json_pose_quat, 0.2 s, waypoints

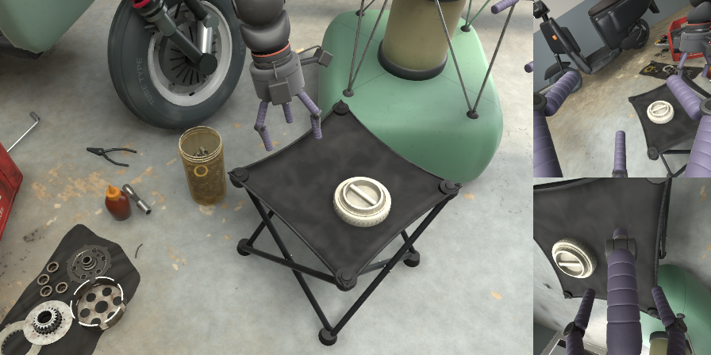R 433 -297 354, 22 26 -94, -32 -89 -32, 87. L 415 24 575, 59 -80 -7, -80 -60 2, 102. Camera 1007 -299 970, -61 -5 -79, -8 100 0
{"right": {"position": [0.433, -0.297, 0.354], "rotation": [0.150, -0.968, 0.179, -0.088], "gripper": 0.087}, "left": {"position": [0.415, 0.024, 0.575], "rotation": [0.314, 0.658, -0.322, 0.604], "gripper": 0.102}}

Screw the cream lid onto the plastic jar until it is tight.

{"right": {"position": [0.471, -0.236, 0.356], "rotation": [0.120, -0.990, 0.019, -0.075], "gripper": 0.088}, "left": {"rotation": [0.314, 0.657, -0.322, 0.605]}}
